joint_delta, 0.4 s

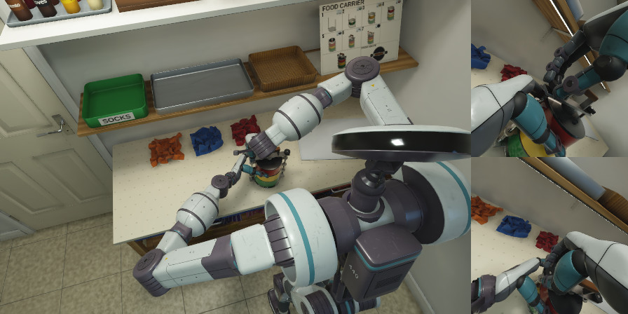R joints 111 11 -108 119 55 -92 124, 529 144 1020, -1 0 -100, 98 -20 -1, 18, tips 23 40 153, 34 75 155, 9 80 154. L joints 29 59 -47 114 137 -14 -11, 526 88 935, -13 -96 -26, -99 13 0, 115, tips 21 10 153, 30 -127 155, 6 -125 155. Torso joints 530. Base. Camera -160 389 2036, 56 -14 -81, -27 -96 -2

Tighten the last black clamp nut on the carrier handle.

R476465527456570394635486t501524492i498488496m499487495 L502502499501500500502485t499475504i499509503m500513500 B500500500
